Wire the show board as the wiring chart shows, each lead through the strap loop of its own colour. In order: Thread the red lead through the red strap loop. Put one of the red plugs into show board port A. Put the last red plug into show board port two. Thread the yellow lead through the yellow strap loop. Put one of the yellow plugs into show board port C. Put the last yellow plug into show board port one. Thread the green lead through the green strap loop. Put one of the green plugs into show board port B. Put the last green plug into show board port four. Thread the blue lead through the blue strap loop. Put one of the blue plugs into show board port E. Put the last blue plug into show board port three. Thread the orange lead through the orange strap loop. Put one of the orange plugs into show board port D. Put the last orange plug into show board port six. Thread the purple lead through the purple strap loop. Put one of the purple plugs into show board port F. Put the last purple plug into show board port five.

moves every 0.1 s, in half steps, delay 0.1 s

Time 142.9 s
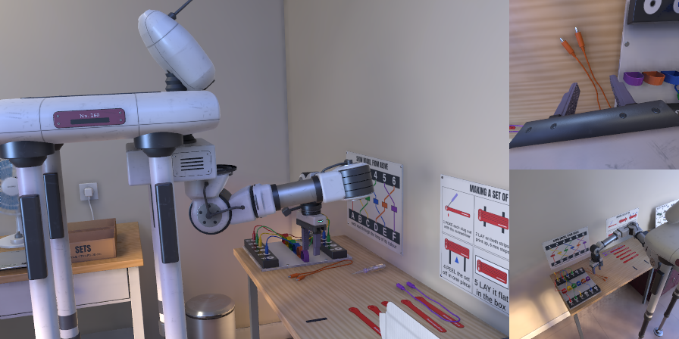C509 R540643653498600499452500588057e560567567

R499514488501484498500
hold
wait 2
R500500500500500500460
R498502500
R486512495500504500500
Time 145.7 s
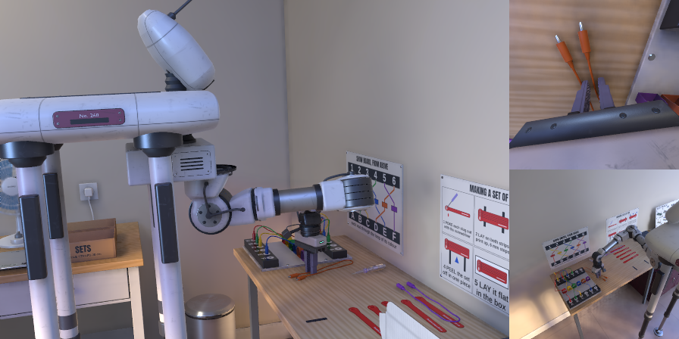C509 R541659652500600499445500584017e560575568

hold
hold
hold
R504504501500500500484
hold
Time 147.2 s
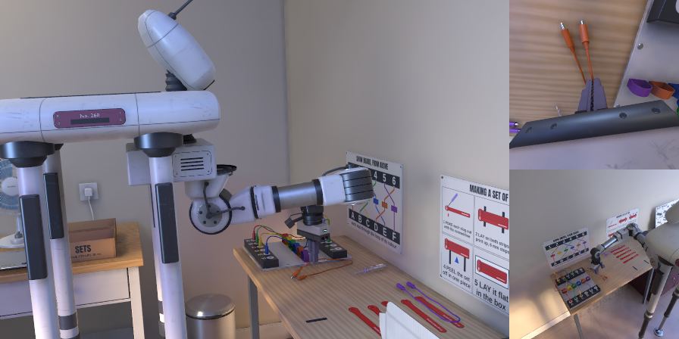C509 R542647654501600501443500582002e560570568

R484368517507512496500
R484368518507512496500
R487370522506514499500
R501382539502518501500
R516402556500522508500
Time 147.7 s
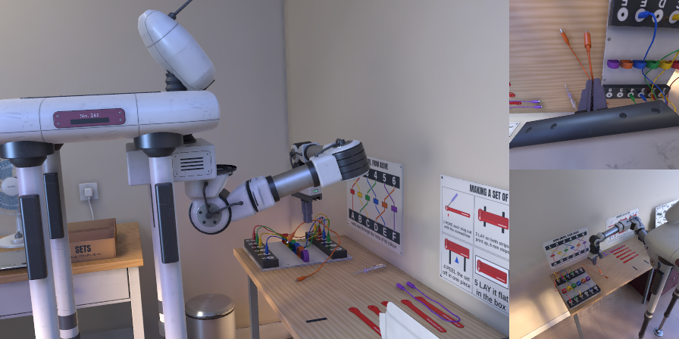C509 R539614659504600506453496588002e556553567

R539460573495520514500
R557516579490518519500
R566562576487516522500
R565578570489514521500
R558586566490512519500
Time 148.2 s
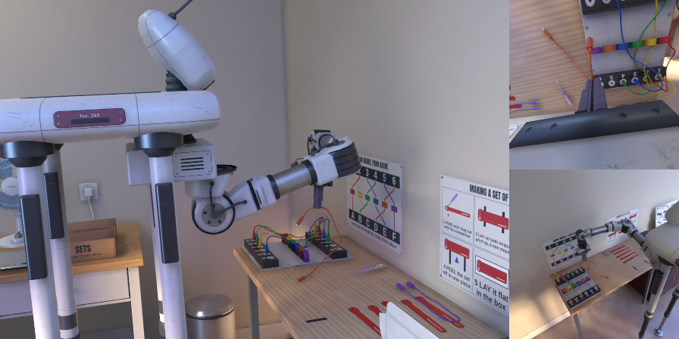C509 R551612677490599499468497595002e555555584

R549588562490510517500
R535592557491508513500
R521592550496504509500
R509578537499502504500
R504558524499500502500
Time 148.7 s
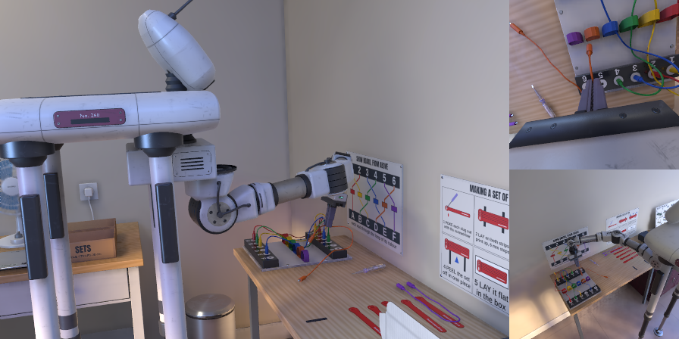C509 R560633691477597494475500597002e550572606

R501532512
hold
hold
hold
hold
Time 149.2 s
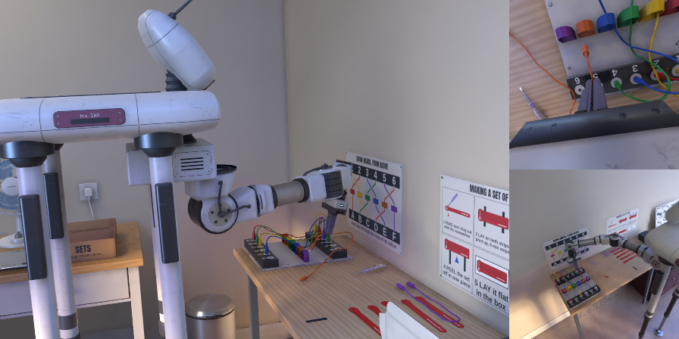C509 R560639693476597493475501597002e548576611

hold
hold
hold
hold
hold
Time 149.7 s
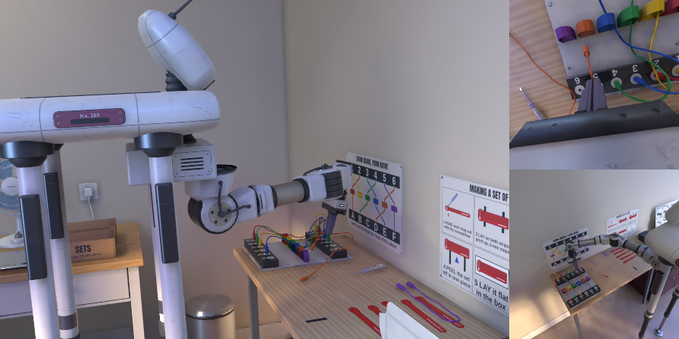C509 R560639693476597493475501597002e548576610

R485508498500512500500
R469516493502522500500
R465526490502520500500
R471530491501510498500
R474534494
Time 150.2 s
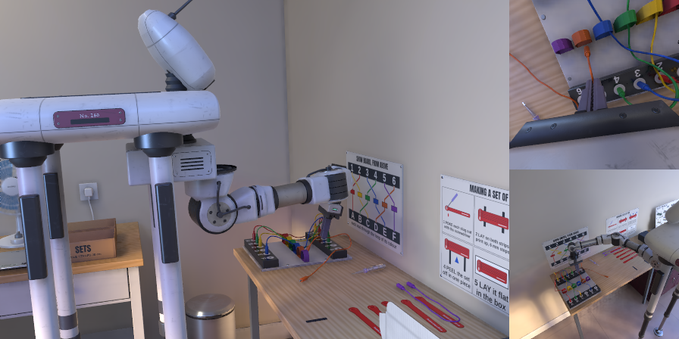C509 R555643692477597497486500599002e551577606

R476534494501500496500
R475532492500500494500
R473530492500500494500
R474526494500500494500
R471522493502500491500
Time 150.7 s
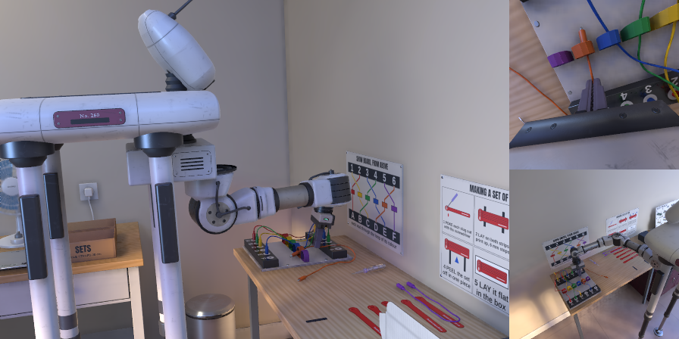C509 R548651690481598497487500599002e552579603

R471516493501500489500
R471512493502500491500
R473508492500500494500
R477506491500500494500
R486504495
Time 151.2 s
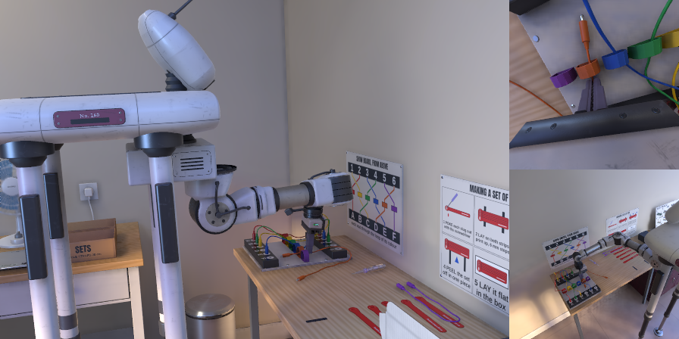C509 R541654688488599498486500599002e553578601

R494502500
hold
hold
hold
hold
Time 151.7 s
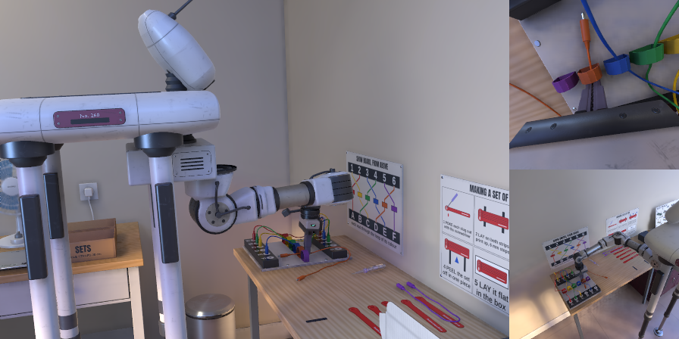C509 R540655688490599499486500599002e553578601

R500500500500500500518
hold
hold
hold
hold
hold
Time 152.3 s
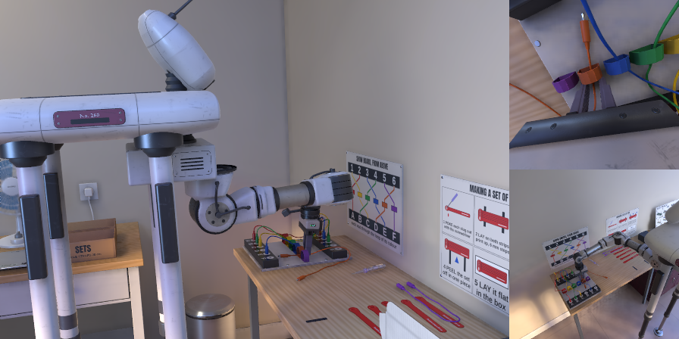C509 R540655688490599499486500599020e553578601

R500490500
R500474500
R500454500
R500440500
R502438500
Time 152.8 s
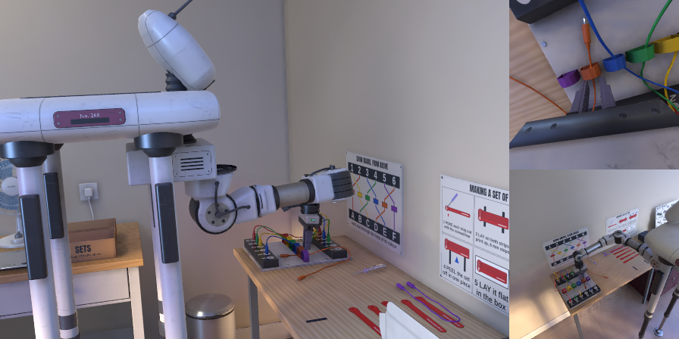C509 R540648688490599499486500599020e553575600

R500450500
R500470500
hold
R500498500
hold
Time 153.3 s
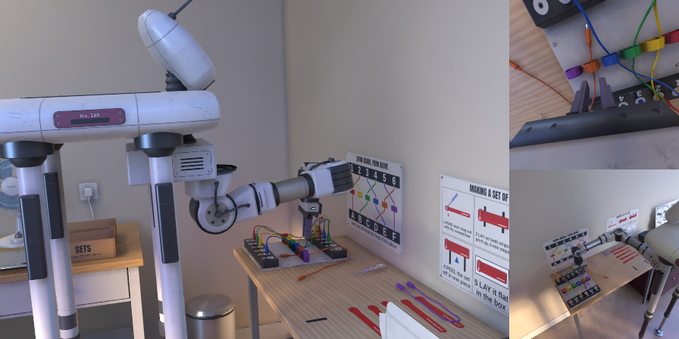C509 R540639688490599499486500599020e553570599

hold
R496498499501518496500
R492496500500538492500
R487490499499564488500
R483488498496586484500
R479488497494602483500
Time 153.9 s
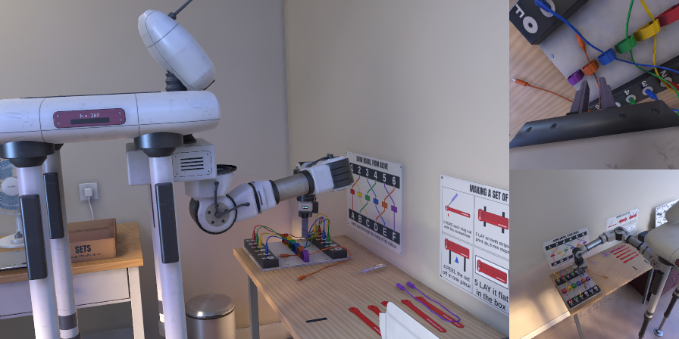C509 R538638688496600500518500598020e553567599

R475488500489610482500e473452533
R477492500486612485500
R477496500483612488500
R479504497481612490500
R477506498480612493500
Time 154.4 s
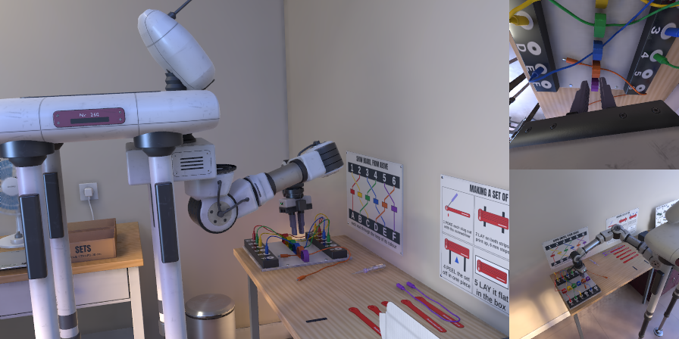C509 R533636688505599487590501543020e547558607

R477508498479612497500
R477506500478612503500
R477508500479612507500
R477506500480612511500
R477508498483612515500
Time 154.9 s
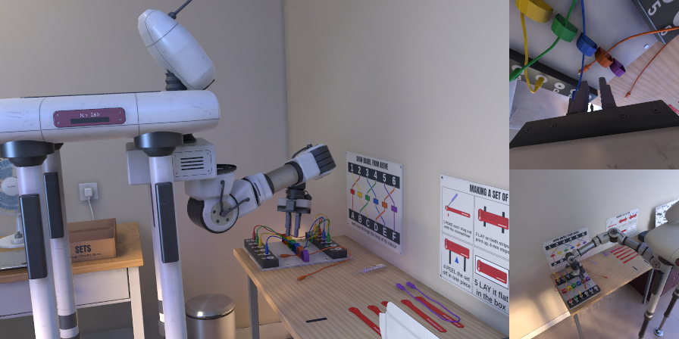C509 R527638687484595473586501449020e543561615

R479512497485610516500e528512462
R479524497488602517500e531510451
R483536498492592516500
R487536499497568513500
R492528500500544508500
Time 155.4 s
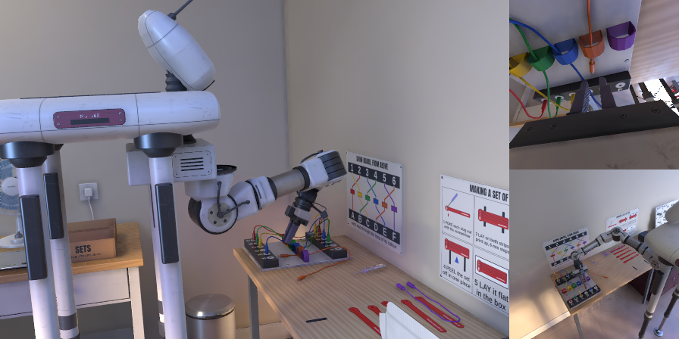C509 R522644687454588492516500401020e549564606

R496516501501520504500
R498506500500508502500
R500500500
hold
hold
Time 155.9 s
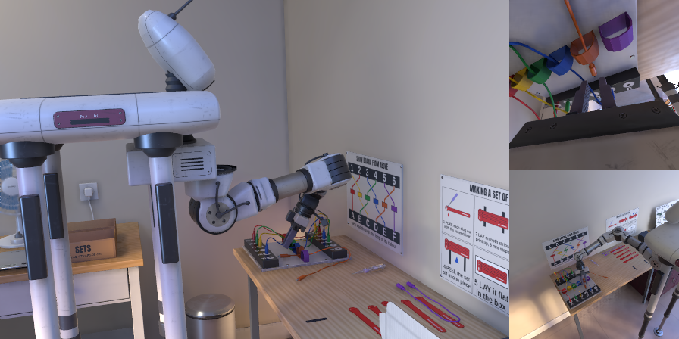C509 R521647687451587499502500400020e551566602

R500520500
R500540498500500498500
R500548498
R500540500
R502524500
hold
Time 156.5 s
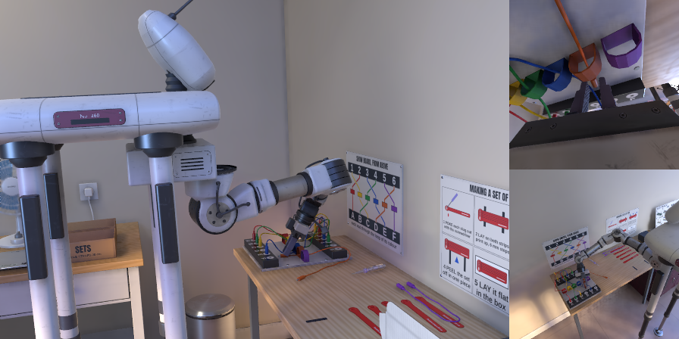C509 R521653687451587499502500400020e551570603

hold
hold
R502504500500500498480
hold
hold
hold
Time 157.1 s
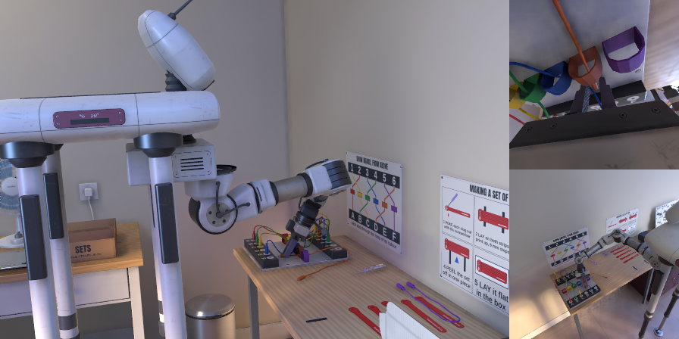C509 R521655687452588499502500400020e552570603

hold
hold
R497494497498500499500
R493476498499498494500
R487454497499496488500
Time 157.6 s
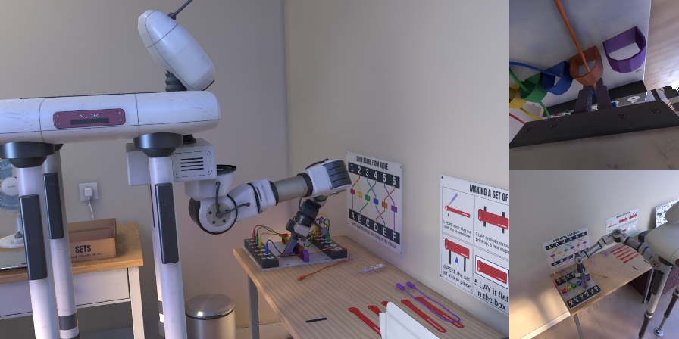C509 R521655687452588499502500400011e551570603

R481434499501494481500
R475428500502494475500
R474428502502492467500e473420507
R470432503503488456500e468430514
R465438507506486441500e464440521
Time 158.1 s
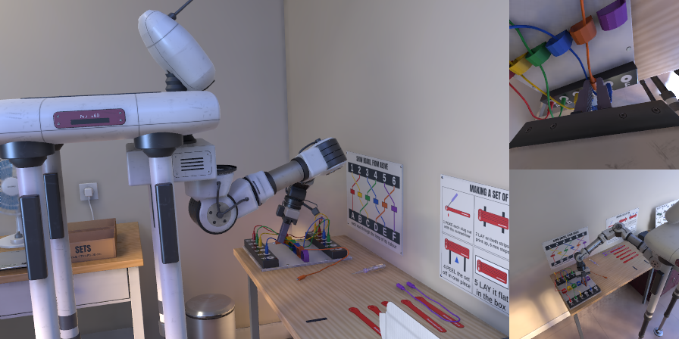C509 R516640687469595498506500400011e547554603

R463448507509484430500e459454535
R463458509512480423500e458474548
R468476510515480418500e459500560
R471496509520480417500e462530571
R473514507523480420500e464556577
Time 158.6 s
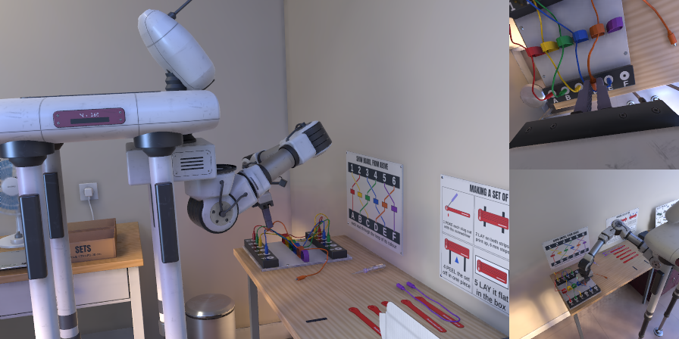C509 R508628689528596506522500402011e538544613

R477526506524482424500e454556582
R481536505523484435500e441544579
R486542503520486448500
R494544500514490464500
R498540499508494475500
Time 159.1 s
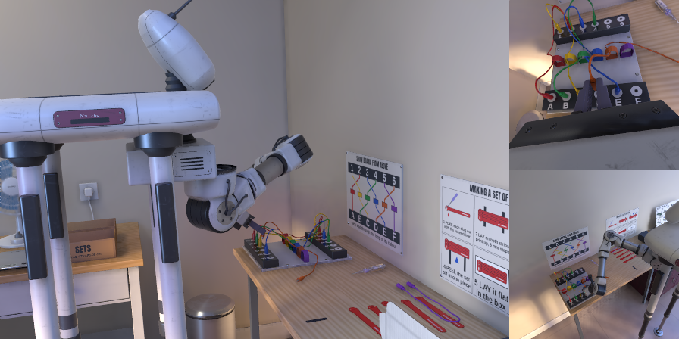C509 R502634690574561529536500407011e526555631

R500528500505498486500
R500514500
hold
hold
hold
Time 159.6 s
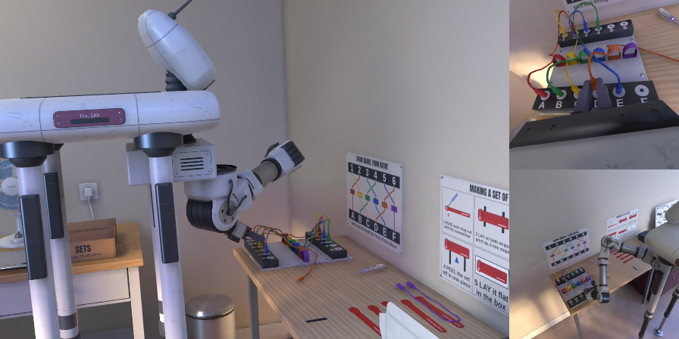C509 R502640690580550534539500408011e522560636

R500510500
R500518498
R500524498
R500522500
R500520500
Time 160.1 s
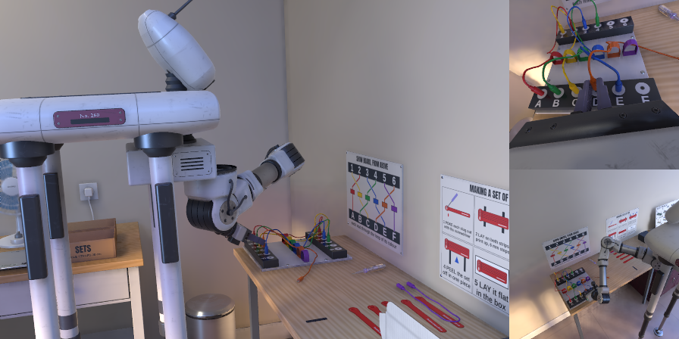C509 R502643690580550534539500408011e522562637

R500524500500500500500
R500528500
R502532500
hold
R502524500
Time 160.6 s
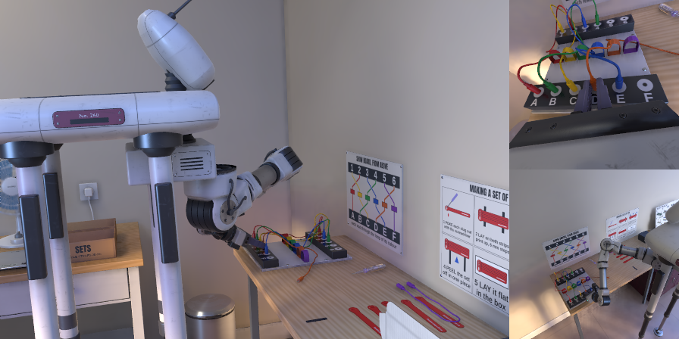C509 R502645690581547534539500408011e520565638

hold
hold
R502516500
R502510500
R502504500
R502498500
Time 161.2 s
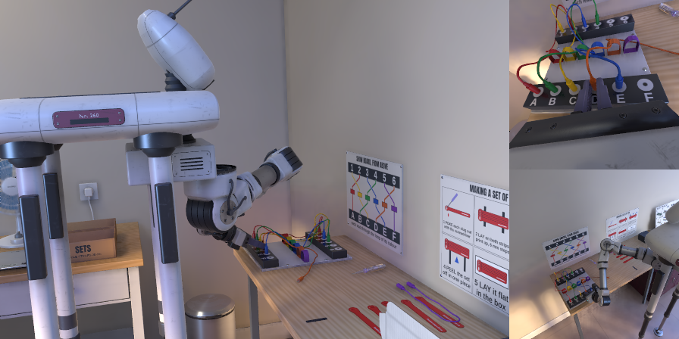C509 R502646690581548534539500408011e521565638

hold
hold
R500498500500500500511
hold
hold
hold
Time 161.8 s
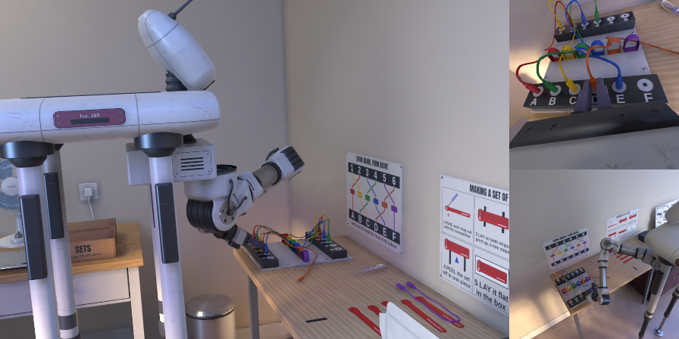C509 R502646690580550534539500408011e522564637

hold
hold
R498498499
R482490492
R465476484
R458456482495500512500e495470495
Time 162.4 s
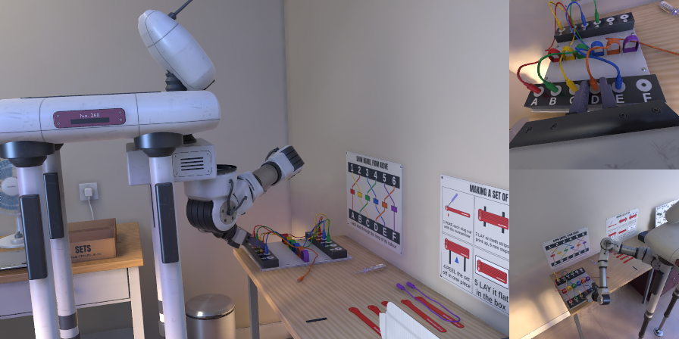C509 R501645690580550534539500408022e521563637

R467440484489500523500
R490432484483496537500
R510438475477492549500
R536456454471482557500
R551480434466472560500
